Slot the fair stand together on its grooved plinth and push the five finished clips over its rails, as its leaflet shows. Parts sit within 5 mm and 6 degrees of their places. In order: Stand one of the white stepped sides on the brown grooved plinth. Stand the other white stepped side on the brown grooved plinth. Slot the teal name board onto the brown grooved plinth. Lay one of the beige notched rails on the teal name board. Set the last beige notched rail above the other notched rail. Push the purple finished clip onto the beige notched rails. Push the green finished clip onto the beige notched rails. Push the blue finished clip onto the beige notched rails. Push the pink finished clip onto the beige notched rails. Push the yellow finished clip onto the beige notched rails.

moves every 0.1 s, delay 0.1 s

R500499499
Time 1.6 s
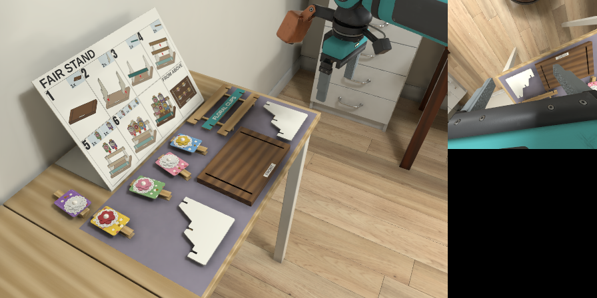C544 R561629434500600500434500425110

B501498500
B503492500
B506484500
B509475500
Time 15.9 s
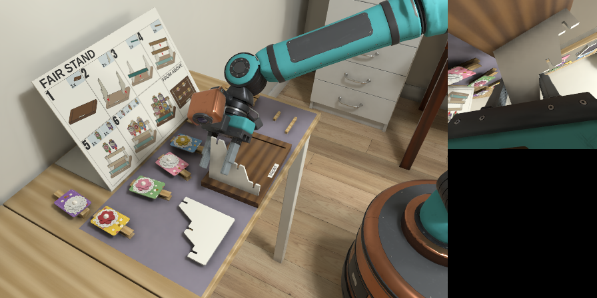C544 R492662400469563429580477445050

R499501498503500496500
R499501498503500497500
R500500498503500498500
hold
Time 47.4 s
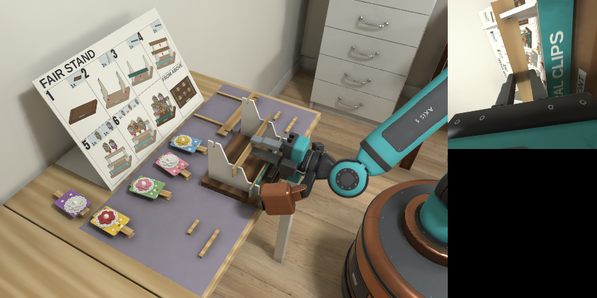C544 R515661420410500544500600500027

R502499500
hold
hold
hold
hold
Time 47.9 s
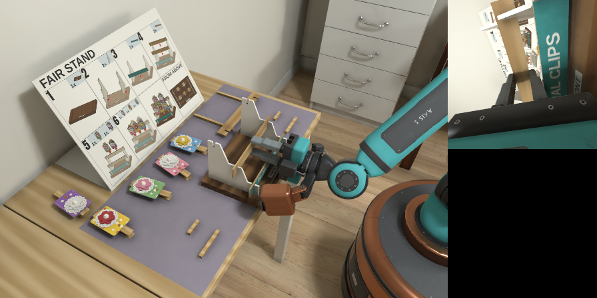C544 R515661420410500544500600500027

R501498500500500500510
R501497500500500500505
hold
R502499500
R508496497500500500500
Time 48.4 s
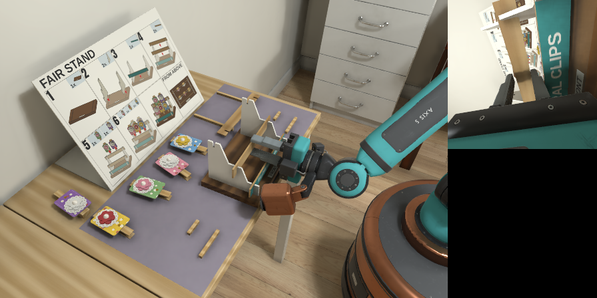C544 R515661420410500544500600500032

R516493494500500499500
R524489493498501495500
R530486496496502491500
R530483506495503486500
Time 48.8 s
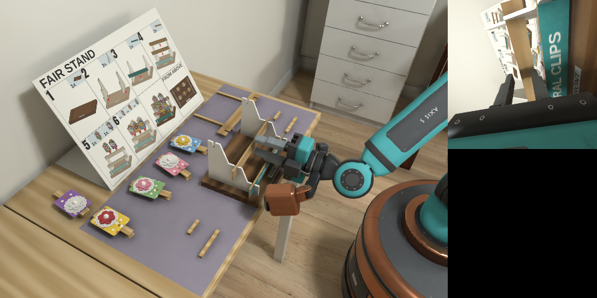C544 R518660419410501544501600500032

R528481517494505482500
R522480529492508477500
R516480537490510473500
R510482542488511471500
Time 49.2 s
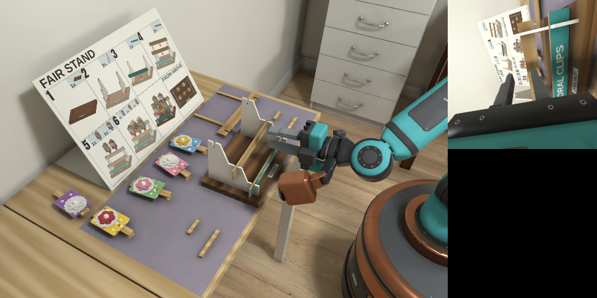C544 R526655423414518548517598494032

R505484544486511469500
R500488545484511468500
R494492546482510468508
R486498546479508467500
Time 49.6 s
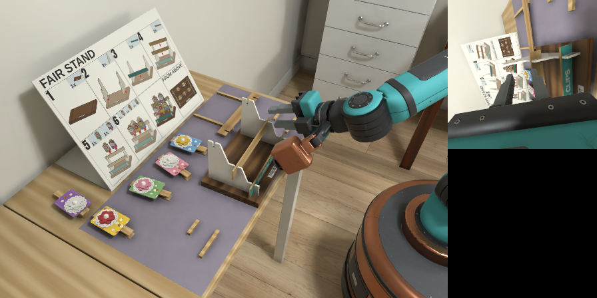C544 R528650436431548553545587479032

R478505546476505467500
R471513544473502467500
R466521542470499467500
R463528541469495468500
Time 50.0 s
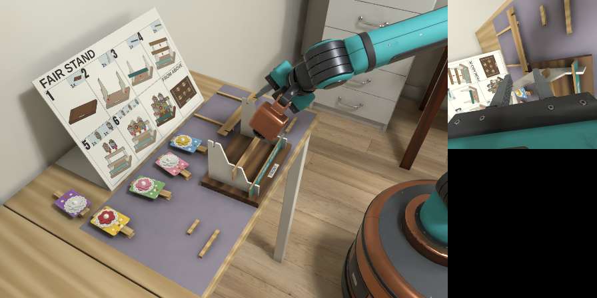C544 R522651450457579543568560458040

R462533539470493470500
R467535534474492475500
R474535527479494480500
R483532518486496485500
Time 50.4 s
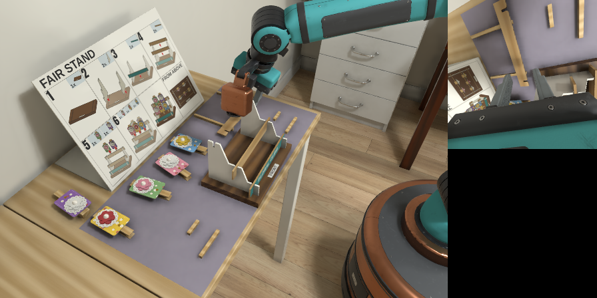C544 R511660462484598514584521450040

R491528511491498489500
R496519506495499493500
R499510503
hold
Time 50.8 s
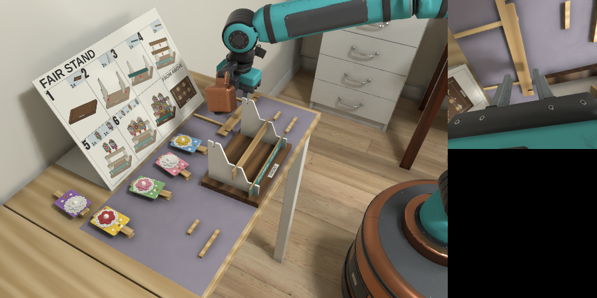C544 R506670467498600501588502452040

hold
hold
R501505500
R501510500
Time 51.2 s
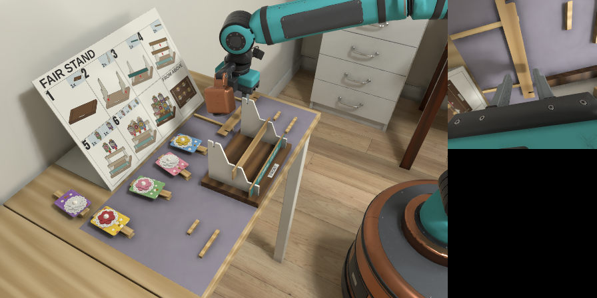C544 R506671467500600500588501452040

R501515500
R501516500
R501514500
R501512500500500500500
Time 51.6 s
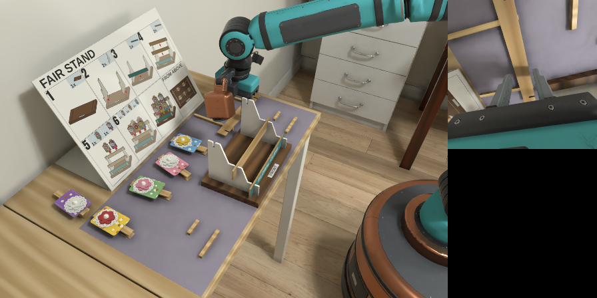C544 R506675467500600500588500452040

R501509500
R502506500
R501503500
R501501500
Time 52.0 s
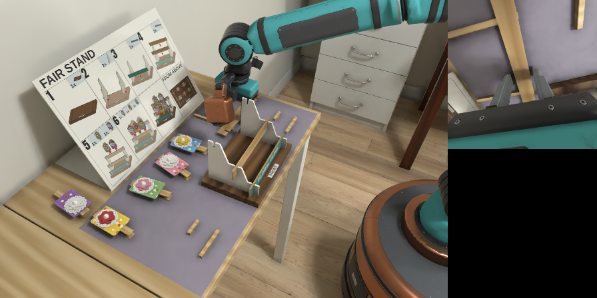C544 R506679467500600500588500452040

R501500500
R501499500500500500460
hold
hold
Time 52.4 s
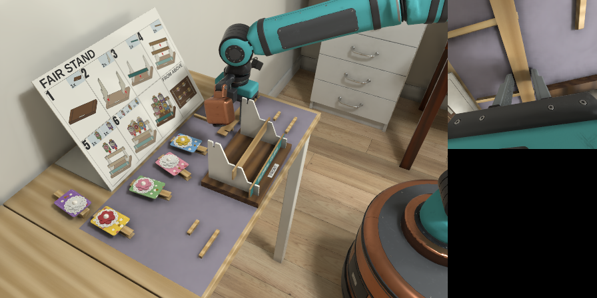C544 R506679467500600500588500452027

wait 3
R501490500
R501479500501500502500
R498463499506500508500
R495450497512501514500
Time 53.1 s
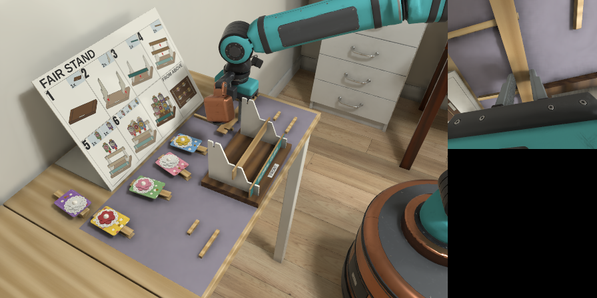C544 R506677467500600500588500452027

R488440492520502522500
R482436486526503527500
R480438478530502531500
R482442471531500534500
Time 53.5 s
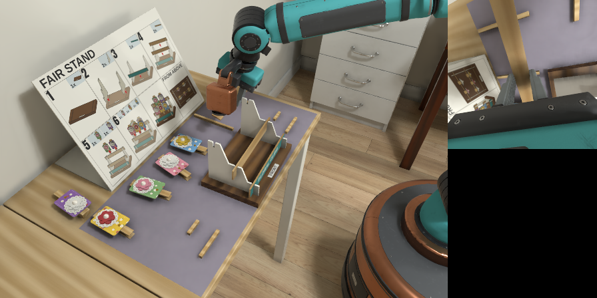C544 R502660465479596520584528453027

R488448464530498536500
R493453458528495538500
R498459454524493538500
R502466452520491537500
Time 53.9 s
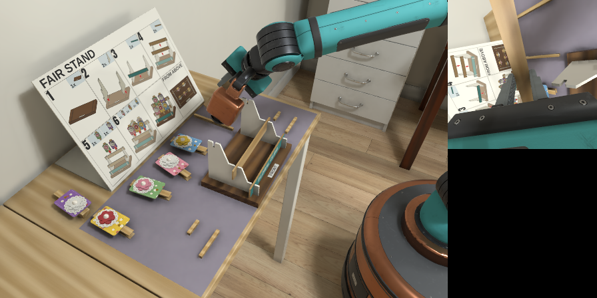C544 R498645455449572547566568468027

R504473451516490535500
R506479451513489534500
R505485449511489533500
R505491448509490533500
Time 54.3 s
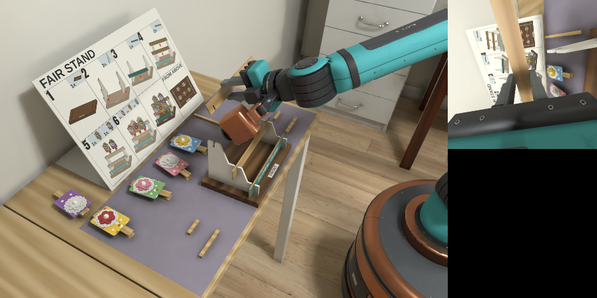C544 R499637441424540551539591487027

R503499448508491530500
R502506452507493526500
R499512462506495521500
R498515473505497515500
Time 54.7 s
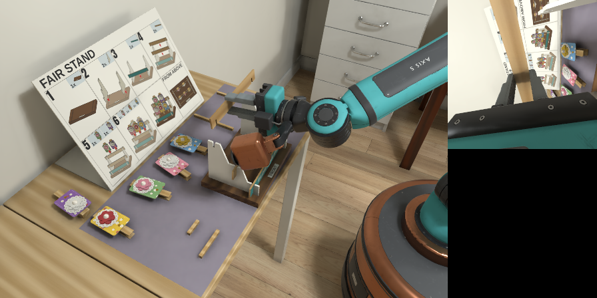C544 R500636427412511546511599496027

R497512484504498510500
R499507493
hold
hold
